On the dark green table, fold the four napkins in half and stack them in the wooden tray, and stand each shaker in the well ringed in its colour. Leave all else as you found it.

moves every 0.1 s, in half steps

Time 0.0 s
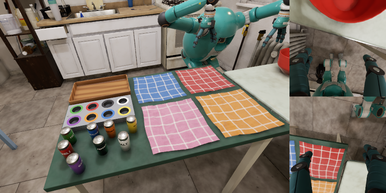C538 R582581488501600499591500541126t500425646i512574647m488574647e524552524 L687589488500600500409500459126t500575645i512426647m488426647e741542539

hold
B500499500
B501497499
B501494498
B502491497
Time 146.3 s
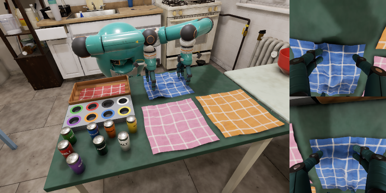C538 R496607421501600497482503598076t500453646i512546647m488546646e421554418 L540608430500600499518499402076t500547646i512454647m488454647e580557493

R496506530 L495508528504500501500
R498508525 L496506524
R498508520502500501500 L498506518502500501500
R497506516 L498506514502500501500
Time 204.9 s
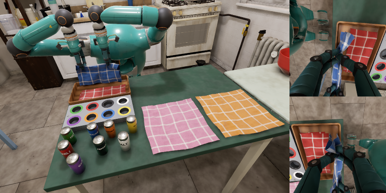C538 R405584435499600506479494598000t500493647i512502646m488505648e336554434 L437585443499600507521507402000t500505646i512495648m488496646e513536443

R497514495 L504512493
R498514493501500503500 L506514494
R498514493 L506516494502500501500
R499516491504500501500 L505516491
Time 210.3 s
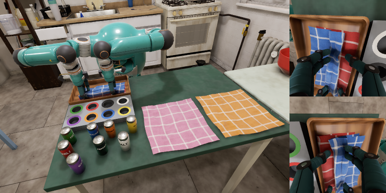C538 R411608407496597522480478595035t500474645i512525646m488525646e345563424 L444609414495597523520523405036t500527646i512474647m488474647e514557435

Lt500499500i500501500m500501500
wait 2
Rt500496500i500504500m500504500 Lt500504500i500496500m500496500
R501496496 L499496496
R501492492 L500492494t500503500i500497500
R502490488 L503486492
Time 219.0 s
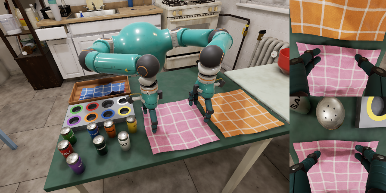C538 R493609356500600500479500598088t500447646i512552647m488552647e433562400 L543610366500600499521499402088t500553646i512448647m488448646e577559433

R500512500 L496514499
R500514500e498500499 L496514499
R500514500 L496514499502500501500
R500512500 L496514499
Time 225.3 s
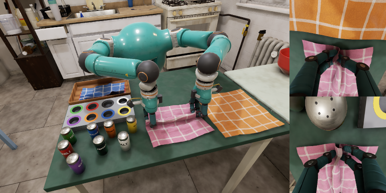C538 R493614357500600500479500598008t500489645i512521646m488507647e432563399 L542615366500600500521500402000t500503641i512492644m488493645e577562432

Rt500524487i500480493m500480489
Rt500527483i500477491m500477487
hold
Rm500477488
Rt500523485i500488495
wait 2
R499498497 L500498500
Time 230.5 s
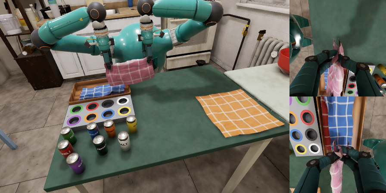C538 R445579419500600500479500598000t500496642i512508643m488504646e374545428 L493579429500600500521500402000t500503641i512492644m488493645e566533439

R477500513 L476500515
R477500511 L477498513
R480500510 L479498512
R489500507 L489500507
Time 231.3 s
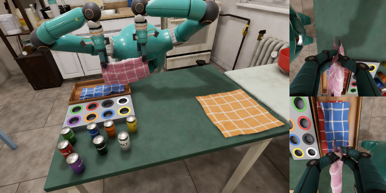C538 R439579423500600500479500598000t500496642i512508643m488504646e370547432 L487579433500600500521500402000t500503641i512492644m488493645e561532439

B499499500
B497494500
B494488500
B491481500
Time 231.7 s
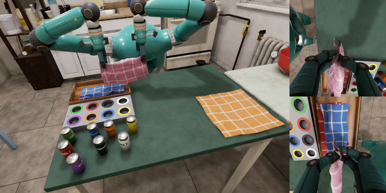C538 R438579423499600500479500598000t500496642i512508643m488504646e367547433 L486579434500600500521500402000t500503641i512492644m488493645e558532439

B488475499
B485471499
B484469499
B484467500
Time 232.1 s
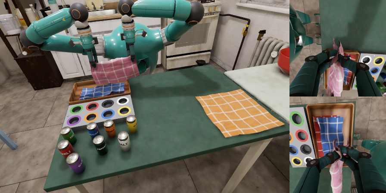C538 R425579426500600500479500598000t500496642i512508643m488504646e353547436 L473579437500600500521500402000t500503641i512492644m488493645e545532443

B484467500
B484469499
B485471499
B487475500
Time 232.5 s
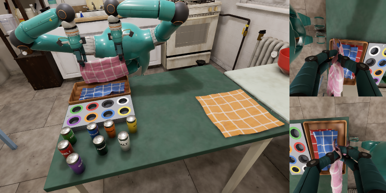C538 R407579431500600500479500598000t500496642i512508643m488504646e338547440 L455579441500600500521500402000t500503641i512492644m488493645e529532446

B491481500
B494487500
B497494500
hold
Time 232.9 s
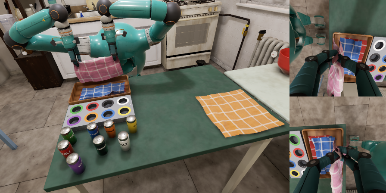C538 R401579433500600500479500598000t500496642i512508643m488504646e331547442 L448579443500600500521500402000t500503641i512492644m488493645e522532448

hold
hold
hold
hold
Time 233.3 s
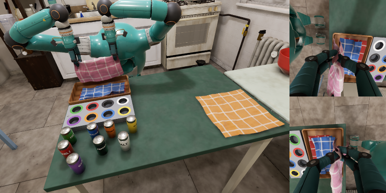C538 R401579433500600500479500598000t500496642i512508643m488504646e332547442 L449579443500600500521500402000t500503641i512492644m488493645e523532448

hold
hold
hold
hold
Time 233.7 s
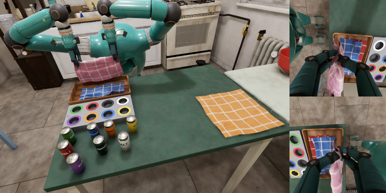C538 R401579433500600500479500598000t500496642i512508643m488504646e332547442 L449579443500600500521500402000t500503641i512492644m488493645e523532448

hold
hold
hold
R500504500502500501500 L500504500502500501500
R500508500504500501500 L500508500504500501500
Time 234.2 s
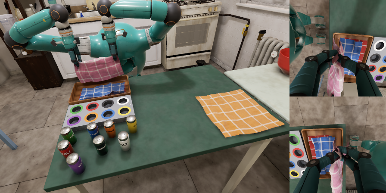C538 R401579433499600501479499598000t500496642i512508643m488504646e332547442 L449580443500600501521501402000t500503641i512492644m488493645e523532448

R501510498506500500500 L501510498506500502500t500479487
R501510498508500501500 L501510498508500501500
R500512500509500503500 L501512498508500501500
R500514500509500503500 L500514500508500503500
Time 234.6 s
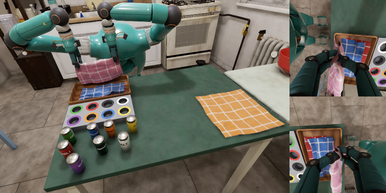C538 R401582433498600507479493598000t500496642i512508643m488504646e332547441 L449582443499600507521507402000t500503642i512492644m488493645e523534447

R501514498508500501500 L500516500509500503500m500521489
R501516498508498501500 L501516498509500503500i500517492
R501518498510498501500 L501518498508500501500
R501518496508500501500 L501518496508500501500
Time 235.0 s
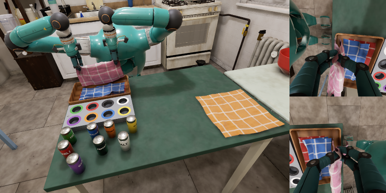C538 R401586432497599514479486597000t500496642i512508643m488504646e333549440 L449586443498599514521514403000t500503642i512492644m488493645e524538445

R500518494506500502500 L500518494508500503500
R500518494506500502500 L500518494506500502500
R503518492506500502500 L503520492506500502500
R501518490506500502500 L503520491506500502500
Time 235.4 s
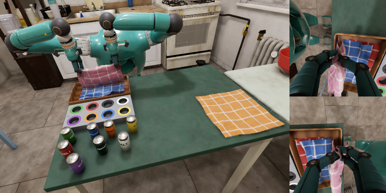C538 R401589431496598518479482596000t500496642i512508643m488504646e333550438 L449590441496598518520518404000t500503642i512492644m488493645e525542443

R502520488 L504518487
R502518486504500501500 L502518486504500501500
R503516484504500499500 L503518484504500499500
R504518482504500499500 L506518483504500499500
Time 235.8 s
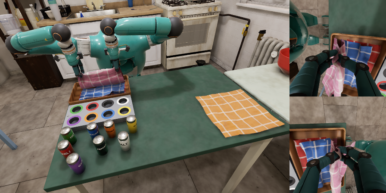C538 R402594428496598522479478595000t500496643i512508643m488504646e334552436 L450594438496598522521522405000t500503642i512492644m488493645e525545442

R504516482504500501500 L504516482504500501500
R504516482504500501500 L504516480504500501500
R504516482506500502500 L504516480504500501500
R504514480 L506516483506500502500
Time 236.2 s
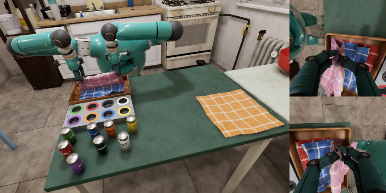C538 R403597424494597525479474594000t500496643i512508643m488504646e336553434 L450598434495597525520525405000t500503642i512492644m488493645e525549440

R504514480504500501500 L506514483
R504514482504500501500 L504514480504500501500
R504514482504500501500e507502492 L504514480
R504514482e509500492 L504514482502500501500
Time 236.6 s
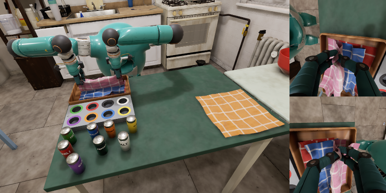C538 R404600420494596528480471594000t500496643i512508643m488504646e338554431 L451601430494596528520528406000t500503642i512492644m488493645e525552439

R504512482502500501500e509500492 L504512482503500499500
R504512482 L504512482504500499500
R504510482502500501500 L504512482
R504510482 L506512483502500501500
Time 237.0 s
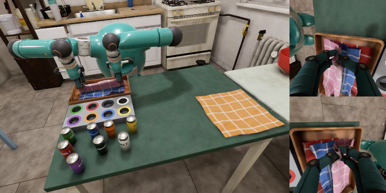C538 R405603416493595530480469593000t500496643i512508643m488504646e340555429 L452603426494595530520531407000t500503642i512492644m488493645e524554438

R504510482502500501500 L504508482
R503510484503500499500 L503508484502500501500
R502508486503500499500 L502508486
R502508486502500501500 L502508486502500501500
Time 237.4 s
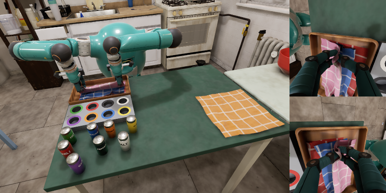C538 R405605412494595532480468593000t500496643i512508643m488504646e342556427 L453605422494595531520532407000t500503642i512492644m488493645e524556438

R502508486 L504508487502500501500
R502506488502500501500 L504508489502500501500
R503504491 L501506490502500501500
R503504491502500501500 L503504491
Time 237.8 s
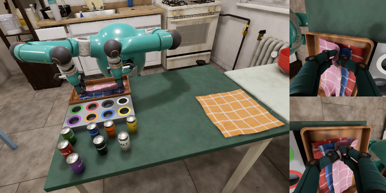C538 R406606410493594533480467592000t500496643i512508643m488504646e344557426 L453607420493594533520534408000t500503642i512492644m488493645e523558437

R501504490 L503504491
R501504492 L503504492502500501500
L501502496
hold
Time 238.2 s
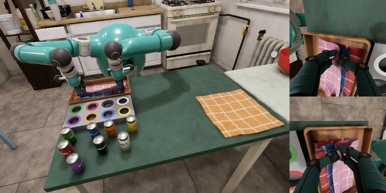C538 R406607408493594533480466592000t500496643i512508643m488504646e345558425 L454607419493594534520534408000t500503642i512492644m488493645e523558437

R500500500
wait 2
R499502497 L499502497
R497502495 L499502496
R498504493 L499504496
R498504493i500488495m500478488 L499504497i500516492m500520490
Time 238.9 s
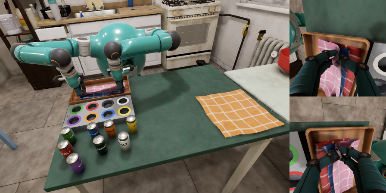C538 R406607407493594533480466592000t500496643i512508643m488504646e345558425 L454608418493594534520534408000t500503642i512492644m488493645e522559437

Rt500513492i500495498m500488493 Lt500489493i500508496m500511494
Rt500493500i500508502m500507499 Lt500509501i500493501m500494500
Rt500478503i500517504m500521501 Lt500523503i500483502m500481501
Rt500475503i500519503m500524501 Lt500526504i500480503m500479502
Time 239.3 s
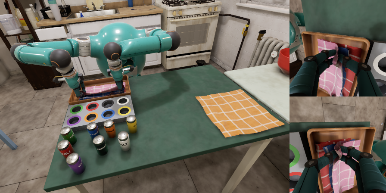C538 R406608407493594533480466592007t500489643i512515645m488510645e345558425 L453608418493594534520534408007t500511643i512486645m488488645e522559436

Ri500513502 Lt500518503i500486502
Rt500493501i500505501m500508501 Lt500507501i500494501m500493501
Lt500501500m500498500
hold
Rm500499500
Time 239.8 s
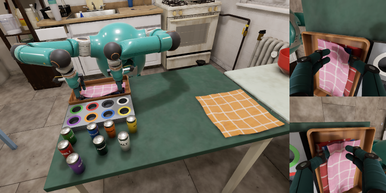C538 R406608407493594533480466592039t500472646i512527647m488528647e345558425 L453608418493594534520534408038t500528646i512473647m488473647e522559436

Rt500497500i500503500m500502500 L501500498t500503500i500497500m500497500
R500498494 L502498494
R502496488 L502496488
R504494487 L502494486
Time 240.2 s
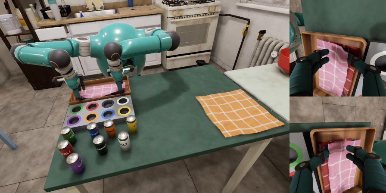C538 R406607405493594533480466592043t500469646i512530647m488529647e346558424 L454607416493594534520534408043t500531646i512470647m488470647e522559436

R505492485 L503492484
R504488482 L504488482
R502486480 L504486480498500499500
R504484480494500498500 L504484482492500497500
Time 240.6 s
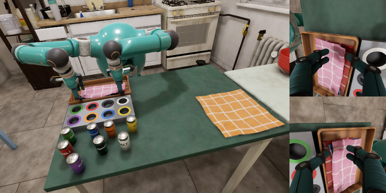C538 R407605402493594533480466592042t500471645i512530647m488530647e348558423 L455605413493594533520534408043t500531645i512470647m488470647e520558436

R504480480488500498500t500497500 L504480482488500498500
R503476484484500497500 L503474484486500498500
R502472486484500497500t500499500 L505472485484500497500
R502470488484500497500e494478511 L504470489482500496500
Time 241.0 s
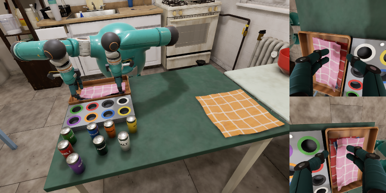C538 R408599398495597523479476595044t500468645i512530647m488530647e348556423 L455600409495597523520524405044t500531645i512470647m488470647e520553437

R503472491484500497500e494480511 L503472492484500497500
R502472494484500497500t500501500 L500472494484500497500
R499474496486500498500 L500472494487500496500
R501474496486500498500 L499472496487500496500
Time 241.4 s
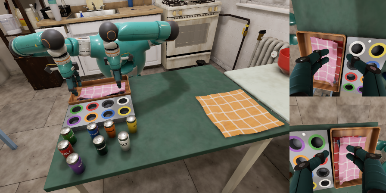C538 R408593396498599510479489597044t500469645i512530647m488530647e346552426 L456593407498599510521511403044t500531645i512470647m488470647e520548439

R501474496489500496500 L501476498488500498500
R501476498489500496500 L501478498490500499500
R500480500490500499500 L500480500490500499500
R500484500492500499500 L500482500492500497500
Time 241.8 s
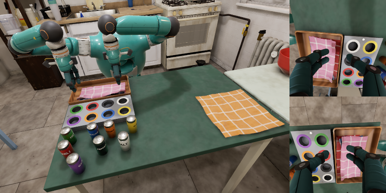C538 R408588396499600502479498598044t500469645i512530647m488530647e345551427 L456588406499600502521502402044t500531645i512470647m488470647e521544441

R500488500494500498500 L500486500494500498500
R500494500 L500494500496500499500
R500498500 L500498500
hold
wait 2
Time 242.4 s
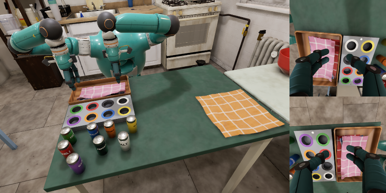C538 R408586395500600500479500598044t500469645i512530647m488530647e344550428 L456587406500600500521500402044t500531645i512470647m488470647e521543441

B501502500
B501506500
R503500499 B502511500
B502515500
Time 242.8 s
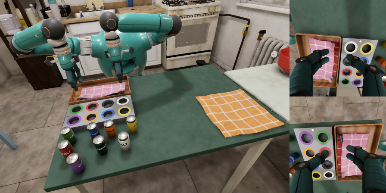C538 R411586396500600500479500598044t500469645i512530647m488530647e347550428 L459587406500600500521500402044t500531645i512470647m488470647e523543441

B503518500
B504521500
B504524500
B505527500
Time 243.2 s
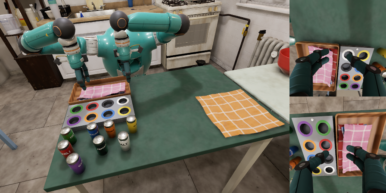C538 R420586396500600500479500598044t500469645i512530647m488530647e356550428 L468587407500600500521500402044t500531645i512470647m488470647e532543442

B505530500
B506533500
B506535500
B506536500
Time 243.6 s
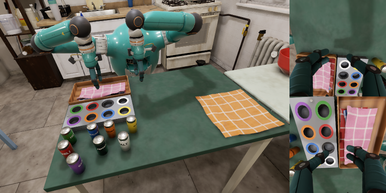C538 R437586396500600500479500598044t500469645i512530647m488530647e371550429 L484587407500600500521500402044t500531645i512470647m488470647e547543442

B506536500
B506537500
B507537500
B507537500
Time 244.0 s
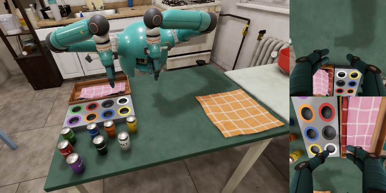C538 R454586397500600500479500598044t500469645i512530647m488530647e387550430 L501587408500600500521500402044t500531645i512470647m488470647e564543443

B506536500
B506534499
B506533499
B505531500
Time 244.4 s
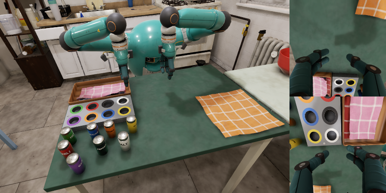C538 R467586398500600500479500598044t500469645i512530647m488530647e403550430 L515587408500600500521500402044t500531645i512470647m488470647e579543444

B505528500
B504525500
B504522500
B503519500
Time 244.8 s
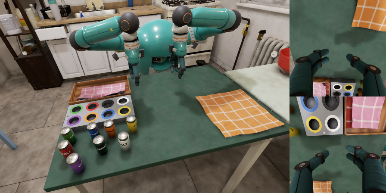C538 R480586398500600500479500598044t500469645i512530647m488530647e415550431 L527587409500600500521500402044t500531645i512470647m488470647e591543444

B503515500
B502511500
B501507500
hold
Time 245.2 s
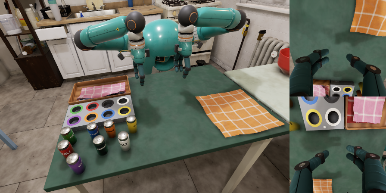C538 R484586398500600500479500598044t500469645i512530647m488530647e420550431 L532587409500600500521500402044t500531645i512470647m488470647e596543444

hold
B500501500
B501502500
B501503500
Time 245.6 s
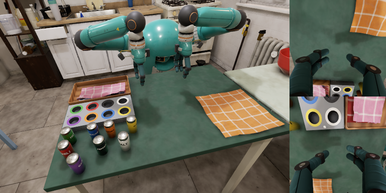C538 R484586398500600500479500598044t500469645i512530647m488530647e420550431 L532587409500600500521500402044t500531645i512470647m488470647e597543444

B501504500
B501505500
B501506500
B501507500
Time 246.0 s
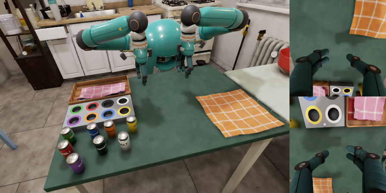C538 R486586398500600500479500598044t500469645i512530647m488530647e423550431 L534587409500600500521500402044t500531645i512470647m488470647e599543444

B501507500
B501508500
B501508500
B501509500
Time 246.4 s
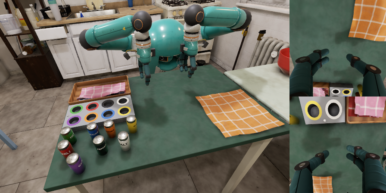C538 R490586399500600500479500598044t500469645i512530647m488530647e426550431 L538587409500600500521500402044t500531645i512470647m488470647e602543445

B502509500
B502510500
B502510500
B502510500
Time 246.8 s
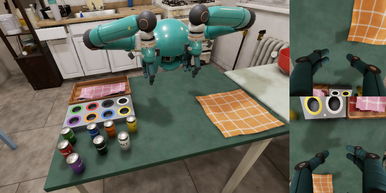C538 R495586399500600500479500598044t500469645i512530647m488530647e430550431 L543587410500600500521500402044t500531645i512470647m488470647e607543445

B502510500
B501510500
B501510500
B502511500
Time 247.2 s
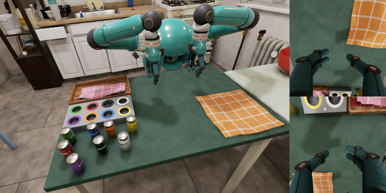C538 R499586399500600500479500598044t500469645i512530647m488530647e435550432 L546587410500600500521500402044t500531645i512470647m488470647e611543445

B502511500
B502510500
B502509500
B502509500
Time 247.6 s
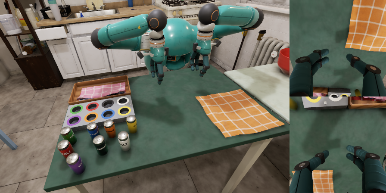C538 R504586399500600500479500598044t500469645i512530647m488530647e440550432 L551587410500600500521500402044t500531645i512470647m488470647e616543445

B501509500
B501508500
B501507500
B501507500
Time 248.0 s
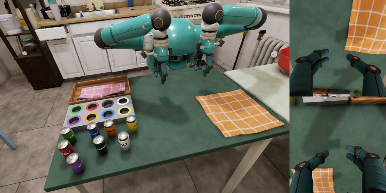C538 R507586399500600500479500598044t500469645i512530647m488530647e443550432 L555587410500600500521500402044t500531645i512470647m488470647e619543445

B501506500
B501506500
B501505500
B501504500
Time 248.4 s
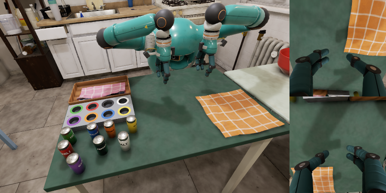C538 R510586399500600500479500598044t500469645i512530647m488530647e446550432 L557587410500600500521500402044t500531645i512470647m488470647e622543445

B501503500
hold
hold
hold
